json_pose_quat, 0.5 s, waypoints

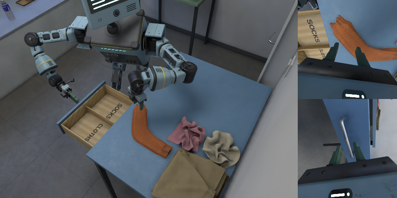R 399 -248 716, 40 83 -39, 19 34 92, 35. L 497 228 907, 0 0 -100, 64 77 0, 51. Base. Camera 1282 486 1962, -62 -15 -77, -21 98 -3
{"right": {"position": [0.399, -0.248, 0.716], "rotation": [0.118, 0.194, 0.810, 0.541], "gripper": 0.035}, "left": {"position": [0.497, 0.228, 0.907], "rotation": [0.000, 0.342, 0.940, 0.000], "gripper": 0.051}, "base": [0.000, 0.000, 0.000]}

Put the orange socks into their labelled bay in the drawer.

{"right": {"position": [0.389, -0.285, 0.724], "rotation": [0.156, 0.253, 0.794, 0.530]}, "left": {"position": [0.598, 0.258, 0.865], "rotation": [0.005, 0.411, 0.911, 0.000], "gripper": 0.057}}
